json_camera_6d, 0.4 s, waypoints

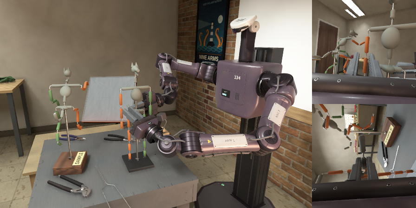R -110 28 983, -85 32 -42, 10 88 47, 11. L -106 28 841, -71 -56 42, 62 -22 75, 21. Base. Camera 1281, 0 -96 -28
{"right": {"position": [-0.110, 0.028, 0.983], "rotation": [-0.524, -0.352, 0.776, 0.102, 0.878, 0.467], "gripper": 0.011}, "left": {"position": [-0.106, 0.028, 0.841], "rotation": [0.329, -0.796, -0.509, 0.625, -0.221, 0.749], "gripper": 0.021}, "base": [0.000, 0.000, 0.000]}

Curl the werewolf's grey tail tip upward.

{"right": {"position": [-0.108, 0.032, 0.982], "rotation": [-0.530, -0.366, 0.765, 0.100, 0.868, 0.486], "gripper": 0.021}, "left": {"position": [-0.106, 0.029, 0.840], "rotation": [0.329, -0.795, -0.509, 0.624, -0.221, 0.749], "gripper": 0.021}, "base": [0.000, 0.000, 0.001]}
